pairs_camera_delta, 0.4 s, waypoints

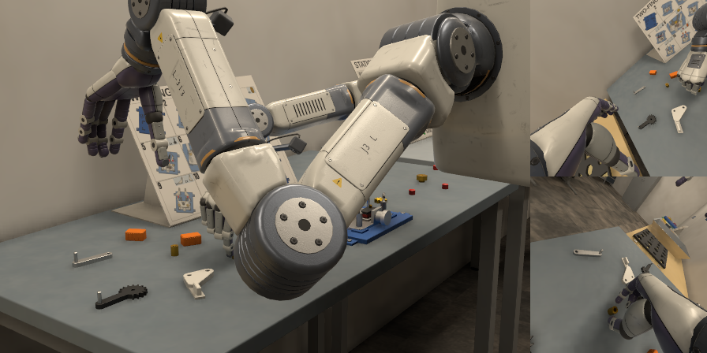R -53 121 1224, 2 97 23, -40 22 -89, 14, tips 15 26 124, 15 68 126, 6 44 74, -10 40 66, -21 39 59. L -175 -33 936, 2 97 24, 72 15 -68, 96, tips 15 12 123, 21 -106 124, 4 -106 125, -13 -107 122, -28 -104 102. Base. Camera 1233, -2 -97 -24

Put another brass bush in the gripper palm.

R: position x=+0 y=+9 z=+2 grip=-1 thumb thumb_x=+0 thumb_y=+0 thumb_z=+0 index index_x=+0 index_y=+0 index_z=-1 middle middle_x=+0 middle_y=+0 middle_z=+0 ring ring_x=+0 ring_y=+0 ring_z=+0 little little_x=-1 little_y=+0 little_z=-1 | L: position x=+0 y=+0 z=+0 | base forward=+0 left=+0 turn_left=+0.0
